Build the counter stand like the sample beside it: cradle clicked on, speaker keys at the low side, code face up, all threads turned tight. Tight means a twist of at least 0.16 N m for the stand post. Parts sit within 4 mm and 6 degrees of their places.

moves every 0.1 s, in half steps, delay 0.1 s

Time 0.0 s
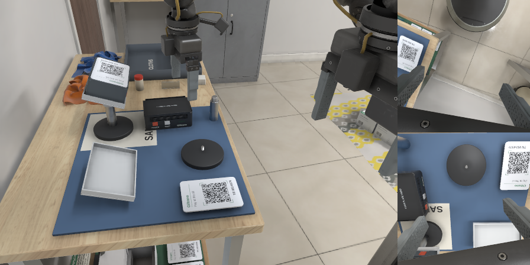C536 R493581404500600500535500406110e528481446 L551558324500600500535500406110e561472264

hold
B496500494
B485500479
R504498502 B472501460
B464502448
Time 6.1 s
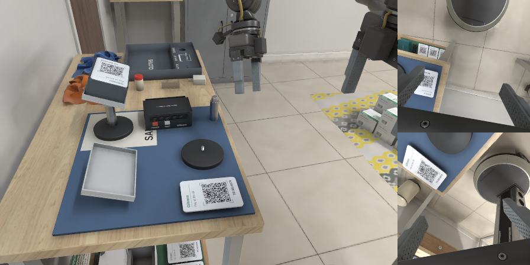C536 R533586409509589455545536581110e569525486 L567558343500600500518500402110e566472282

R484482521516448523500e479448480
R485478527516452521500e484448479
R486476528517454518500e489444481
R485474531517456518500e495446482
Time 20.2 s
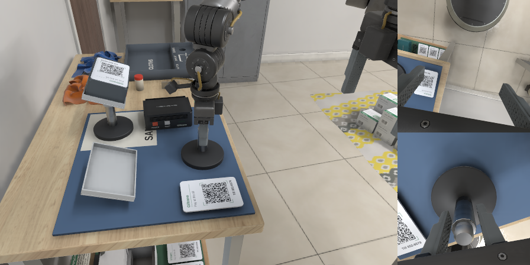C536 R506619404500600500493500600038e535521449 L567558343500600500518500402110e566472282

R500500500500386500500
R500502500500388500500
R499498498500388500500e500498500
R500498500500388500500
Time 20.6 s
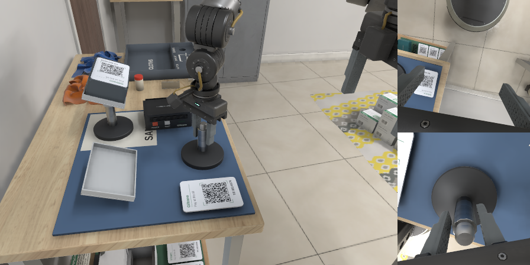C536 R506619404500600500424500565038e534518448 L567558343500600500518500402110e566472282

R500500500500388500494
R500500500500386500500e500502500
R502500499500398500500
R501500502500414500500
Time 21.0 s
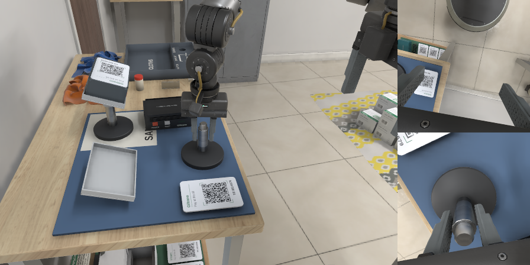C536 R506619404500600500400500491032e534518448 L567558343500600500518500402110e566472282

R500500500502442499500
R500500500500472500500
hold
hold
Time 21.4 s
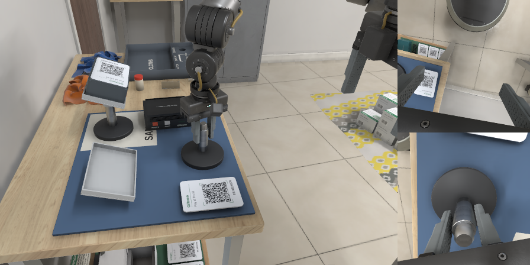C536 R506619404500600500414500450032e534518447 L567558343500600500518500402110e566472282

R500498500500500500493
hold
R501500497500500500493
R502500499
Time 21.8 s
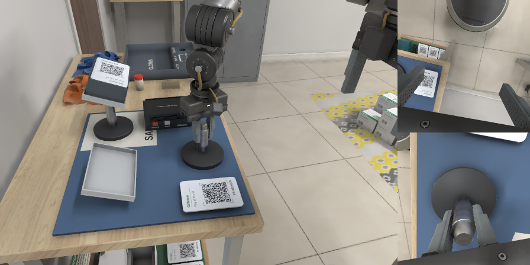C536 R506619404500600500414500450027e534517447 L567558343500600500518500402110e566472282

R502502499500508500493
R502504499500518500504
R502506499500534500500
R502506499500550500500
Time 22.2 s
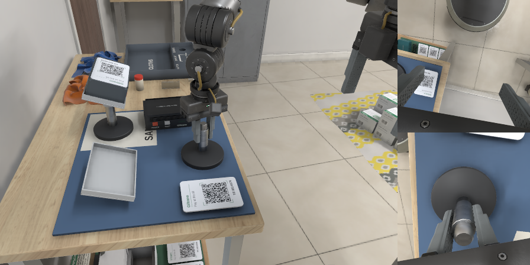C536 R506619404500600500411500454027e534518448 L567558343500600500518500402110e566472282

R502506499500570500500
R502506499500592500500
R502506499500606500500
R502506499500610500500
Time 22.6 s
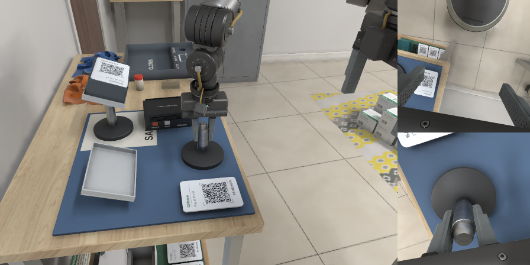C536 R506619404500600500400500499027e534520449 L567558343500600500518500402110e566472282

R502506499500610500500e500514504
R502506499500610500500
R502506499500612500500
R502506499500612500500
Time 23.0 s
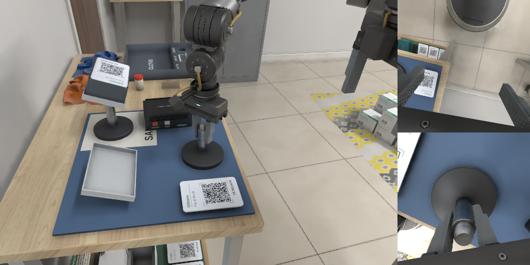C536 R506619404500600500428500569027e535523450 L567558343500600500518500402110e566471282

R502506499500612500500
R502506499500612500500e501512502
R502506499500612500500
R502506499500612500500
